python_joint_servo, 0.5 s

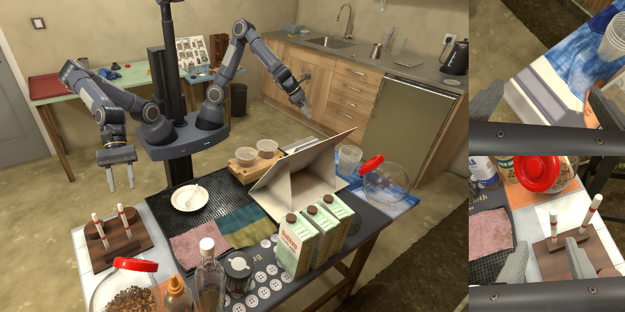R joints 67 27 68 93 111 -42 36, 570 -435 226, 65 -18 -74, -27 -96 0, 45. L joints 40 7 24 107 110 -37 70, 476 471 207, 47 47 -74, 70 -71 0, 104. Torso joints 459. Base. Camera 1276 -491 782, -68 45 -58, 55 84 0
right.servo_j([1.178, 0.471, 1.193, 1.616, 1.933, -0.739, 0.621])
right.gripper.move(0.045)
left.servo_j([0.700, 0.125, 0.426, 1.869, 1.921, -0.649, 1.220])
left.gripper.move(0.104)
torso.move(0.459)
base.move(0.000, 0.000, 0.000)

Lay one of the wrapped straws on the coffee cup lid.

right.servo_j([1.120, 0.524, 1.131, 1.572, 1.869, -0.733, 0.653])
right.gripper.move(0.040)
left.servo_j([0.700, 0.124, 0.426, 1.870, 1.920, -0.649, 1.221])
